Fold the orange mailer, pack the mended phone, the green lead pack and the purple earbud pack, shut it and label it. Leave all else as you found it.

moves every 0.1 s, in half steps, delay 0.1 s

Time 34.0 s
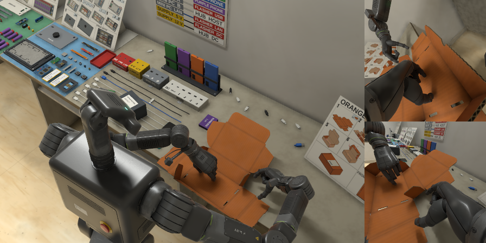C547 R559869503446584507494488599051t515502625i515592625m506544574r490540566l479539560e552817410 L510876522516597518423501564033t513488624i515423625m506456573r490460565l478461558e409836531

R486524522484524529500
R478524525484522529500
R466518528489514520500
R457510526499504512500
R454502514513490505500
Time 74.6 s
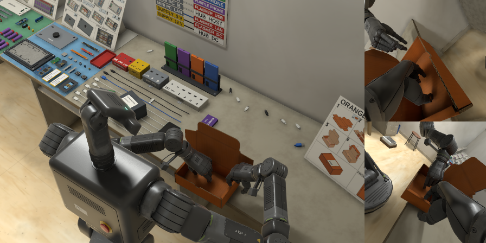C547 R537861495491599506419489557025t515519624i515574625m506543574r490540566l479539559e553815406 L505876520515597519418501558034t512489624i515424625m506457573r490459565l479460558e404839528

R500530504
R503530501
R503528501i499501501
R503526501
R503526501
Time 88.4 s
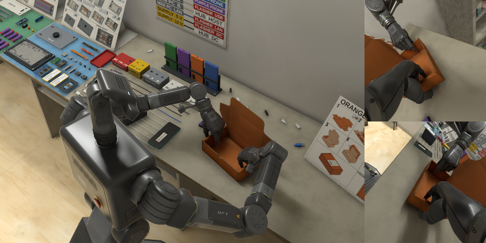C547 R549870524499600501437498578021t515522624i515573625m506544570r490540562l479540556e538821435 L516870564501600498437502578030t515484624i516422625m506457570r490459562l478460556e429824569

Rm500500503r500500502 Lt500516500i500483500r500500502
Rm500500503 Li500489500m500499503r500500502
Rl500500501 Lr500500502l501500502
Rm499501503r500500501 Lm500499503
Rm499501503
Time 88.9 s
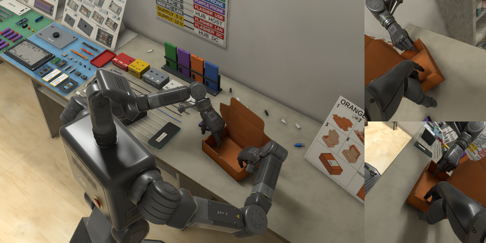C547 R549870524499600501437498578021t515521624i515572625m507543573r490540565l478540558e538821435 L516870564501600498437502578062t515506624i515400625m506457573r490459565l478460558e429824569

R497500499m499501503l501499501
R497484499m500501503 L499484498m499499503
R497456499m500501503 L499456498
R500422491 L491424500
R500400476m500500499 L476400504m500500499
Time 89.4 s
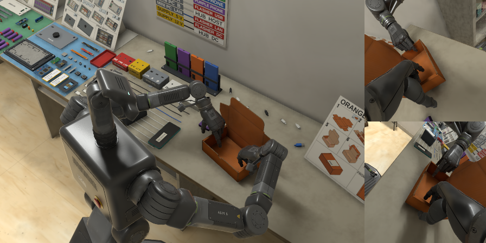C547 R549867524499600501437498578022t515521624i515572625m506544576r490540566l479539560e539820435 L516866564501600498437502578063t515506624i515400625m506456576r490459566l479460559e429824570

R504410463501508502500 L450414511500498500500
R515440460499522507500 L425450518500494500500m501501498
R526474460496532511500m500500499e510488454 L408490523501490502500
R533484461495538513500 L401504528501488502500
R533484461494538511500 L404502529501490502500
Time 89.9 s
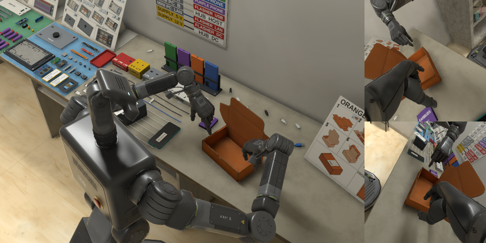C547 R552850516495600501448497585022t515521624i515572625m506544575r490540566l479539560e543815426 L503851568501600499434501575063t515506624i515400625m506457574r490459566l479460559e416821576

R531484462494538511500 L403502527500490500500
R531486460496536511500 L405502527498488501500
R531484460497536512500 L403502527499488503500
R531484460497536512500 L405502527501490502500
R533484461496538511500 L403502527501490502500
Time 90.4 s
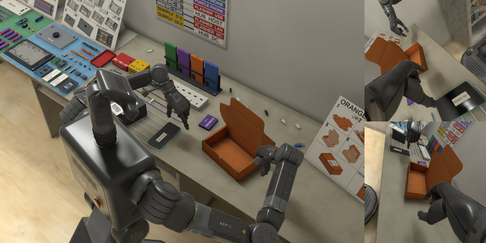C547 R560846506485599500478497597022t515521624i515572625m506544574r490540566l479539560e544813414 L479852575501600499427501568063t515506624i515400625m507457574r490459566l479460559e390818578

R532484460496538511500 L422502521501492502500
R531484460494536511500 L459498511
R526490469495528509500 L489498500
R517494484498516505500
hold
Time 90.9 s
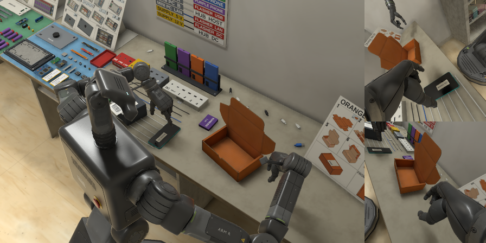C547 R567843497476597502509500600022t515521624i515572625m506544574r490540566l479539560e543811405 L464852580500600500423500564063t515506624i515400625m507457574r490459566l479460559e375812577

R499498498
hold
hold
Lt500501500i501499500m499500504
Lt500503500i504497500m499498521
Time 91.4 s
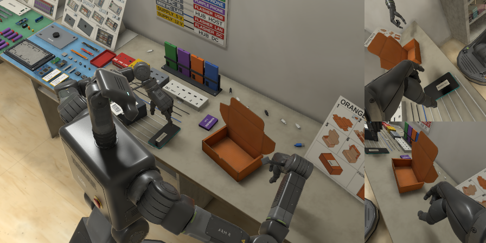C547 R568842497476597503511500599022t515521624i515572625m506544574r490540566l479539560e543810404 L464853580500600500424500564063t515506624i515400625m507457574r490459566l479460559e375812577

Lt500505499i507496499m498477542
Lt500505499i507496499m500445545
Li505497499m501446529
Lm502459509
Lm501481500
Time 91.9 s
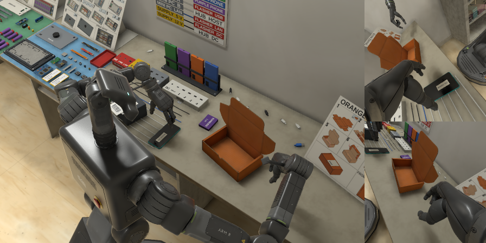C547 R568843497476597503511500599022t515521624i515572625m506544574r490540566l479539560e543810404 L464853580500600500424500564096t515512623i523395624m506406626r490459566l479460559e375812577

hold
hold
hold
L502542499499496498500t500494501i500506501m500505500
L503586501497494497500
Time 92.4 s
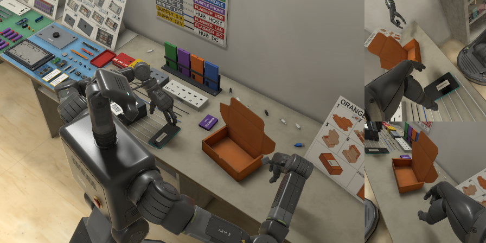C547 R568843497476597503511500599022t515521624i515572625m506544574r490540566l479539560e543810404 L465853580500600500423500564096t515512623i524395624m506394625r490459566l479460559e375812577

L502610499497496497500m500505500
L500598500m500503500
L499578498
L500552500
L500524500
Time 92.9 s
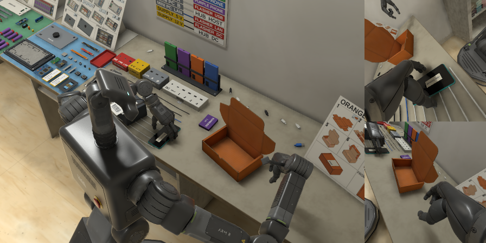C547 R568843497476597503511500599022t515521624i515572625m506544574r490540566l479539560e543810404 L465876580501600498422502562091t515506624i524400625m506400625r490459566l479460559e376821572

hold
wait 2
Lt500495500i500504500m500503500
Lt500493500i500506500m500506500
Li500506500
Lt499491501i500506500m500506501
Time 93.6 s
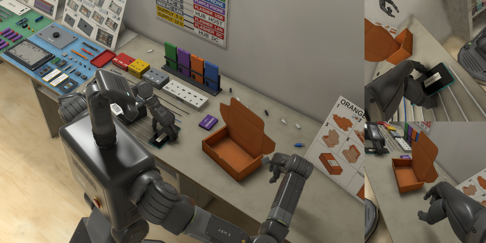C547 R568843496476597503511500599022t515521624i515572625m506544574r490540566l479539560e543810404 L465878580502600499422502562088t516506624i524404625m506401625r490459566l479460559e377822571

L499506498t499492501i500506501m500506501
Li500506500
Lt500492500i500501500
Li500499500m500505500
hold
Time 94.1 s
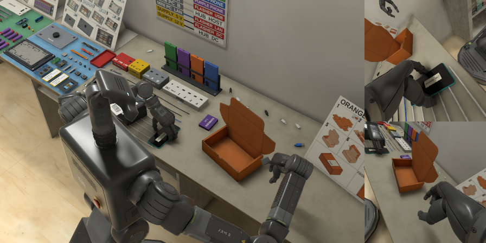C547 R568842496476597503511500599022t515521624i515572625m506544574r490540566l479539560e543810404 L465877580502600499422502562078t515502624i524411625m506406625r490459566l479460559e377822571

Lt500492501m500505500
Lt500492501m500505500
Li500499500
Lm500505501
Lm500505501
Lt500493500m500505500
Li500499500m500505500
Lt500498500m500501500
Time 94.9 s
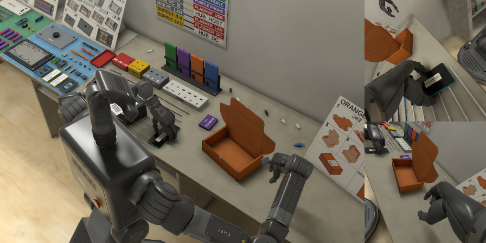C547 R568842496476597503511500599022t515521624i515572625m506544574r490540566l479539560e543810404 L465877580502600499422502562074t515499624i524409626m506412625r490459566l479460559e377822571

Lt500490501i500503500m500503500r500500499l500500499
Lt501481500i499508500m500507499r500500497l500500497
Lt501475499i499511500m500510498
Lm500510499r500500497
Lt501474498i500509500m500512499r500500497l501499498
Li500510500l501499498
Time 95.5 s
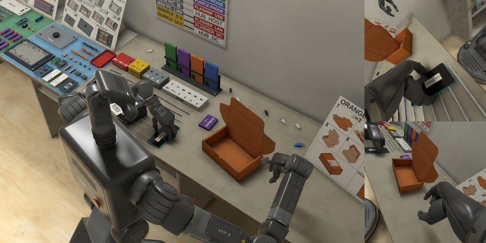C547 R568842496476597503511500599022t515521624i515572625m506544574r490540566l479539560e543810404 L465877580501600500422501562067t515496624i523413626m506414625r490459563l479460556e377821571

Lr500500497l501499498
Lt501474498r500500497l500500498
hold
L498506496r500499497l500500498
L498494496
L499478498
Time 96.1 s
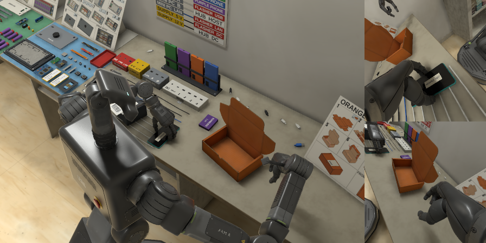C547 R568842496476597503511500599022t515521624i515572625m506544574r490540566l479539560e543810404 L465877580501600500422501562066t515496624i523415626m506415625r490459559l479460553e377821571

L500448500m500512498r499499498l500499499
L500420500
L499408498
L499408498
L498410501500502500500
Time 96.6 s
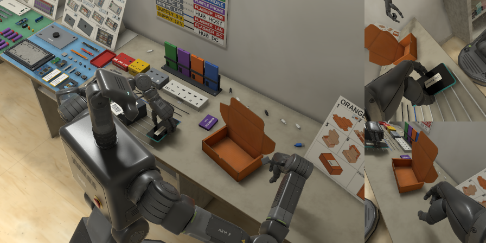C547 R568842497476597503511500599022t515521624i515572625m506544574r490540566l479539560e543810404 L465864580502600499422502562066t515495624i524414626m507414625r490458556l478458551e375817574

L498416501
L499446498
L499478498
hold
hold
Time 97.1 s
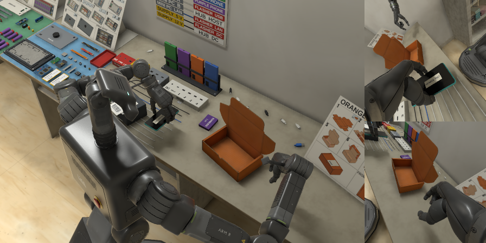C547 R568843497476597503511500599022t515521624i515572625m506544574r490540566l479539560e543810404 L465849580502600499422502563066t515495624i524414626m507414625r490458556l478458551e375811577

L499498498
hold
hold
L501498497
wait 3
L524496485500484500500
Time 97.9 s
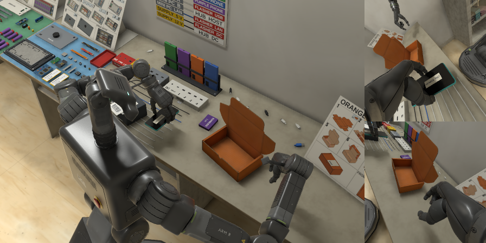C547 R568843497476597503511500599022t515521624i515572625m506544574r490540566l479539560e543810404 L465849580502600499422502563066t515495624i524414626m507414625r490458556l478458551e375811577

L551496473500470500500
L568496466500462500500
L570496469502460499500t503475498m499513498r500499500
L569498468502458499500
L569496468501458497500
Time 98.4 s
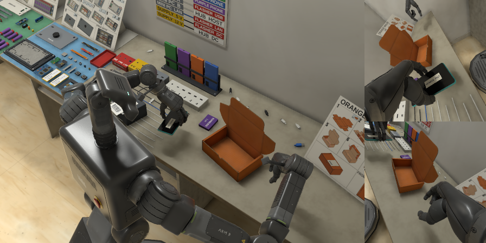C547 R568843497476597503511500599022t515521624i515572625m506544574r490540566l479539560e543810404 L478849574501600499408501540066t516495624i524414626m506414625r490458556l478458551e381816577

L566496467499460498500
L565496469499460498500
L566498467500460500500t500475498
L567496468502460499500
L567496468502460499500
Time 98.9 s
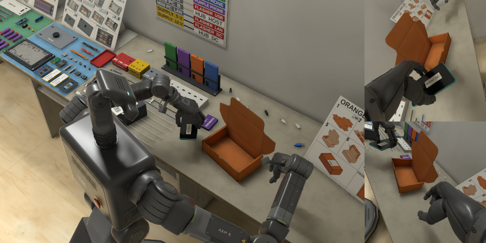C547 R568843497476597503511500599022t515521624i515572625m506544574r490540566l479539560e543810404 L495849566502600500400502506065t517495624i524414626m506414626r490457556l478458551e395824574

L567496468500460500500
L566498467500460500500
L564496467502460499500
L565496469502460499500
L565496469502462499500
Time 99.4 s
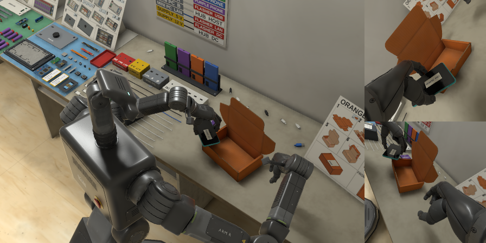C547 R568843497476597503511500599022t515521624i515572625m506544574r490540566l479539560e543810404 L512849558501600501404502472065t516495624i524414626m506414626r490457556l478458551e415832566

L565498469499460498500t499475498
L565498469499460498500
L565502469502464499500
L562514468502470499500
L551546473502480499500
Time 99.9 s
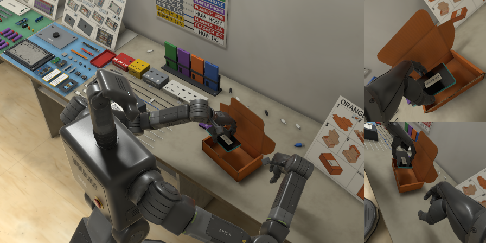C547 R568843496475597503511500599022t515521624i515572625m506544574r490540566l479539560e543810404 L529850550502600501418502442065t515495624i524414626m506414626r490457556l478458551e436834555

L537580479500492500500
L517604490
L505608498e481522482
L498588501e480518489
L496558502e486510493
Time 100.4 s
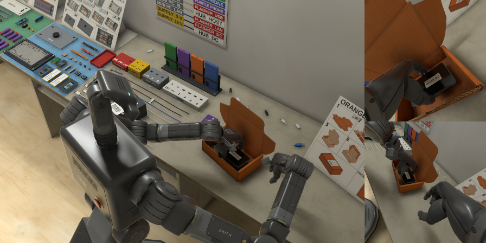C547 R568843496475597503511500599022t515521624i515572625m506544574r490540566l479539560e543810404 L537871547501600501422502437065t515495624i524414626m506414626r490457556l478458551e440837546

L496528500
hold
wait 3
Lt501487500i500505500m500507499
Lt500499500i500500501m500501500
Lt500501500i500499500m500499500
